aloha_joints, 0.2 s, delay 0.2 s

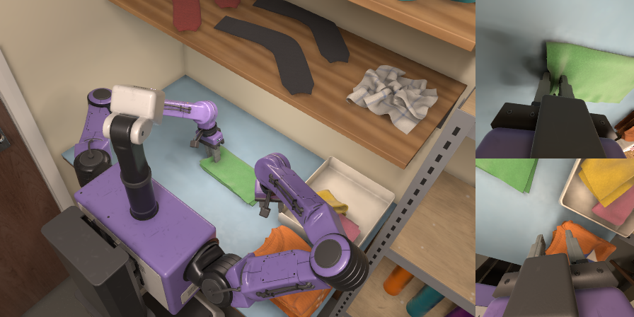R joints 156 46 42 134 -39 -79 53, 373 -166 163, 14 -1 -99, 57 -82 9, 42. L joints 86 54 85 105 -60 -88 75, 495 179 16, 0 -22 -98, 0 -98 22, 21. Torso joints 641. Base. Camera -241 -493 1189, 51 39 -76, 64 -77 4
[1.505, 0.941, 1.491, 1.825, -1.054, -1.527, 1.305, 0.23, 2.728, 0.798, 0.740, 2.342, -0.682, -1.379, 0.925, 0.45, 0.641, 0.000, 0.000, 0.000]

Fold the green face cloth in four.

[1.497, 0.939, 1.494, 1.831, -1.064, -1.498, 1.299, 0.12, 2.727, 0.797, 0.741, 2.340, -0.681, -1.379, 0.924, 0.45, 0.641, 0.000, 0.000, 0.000]
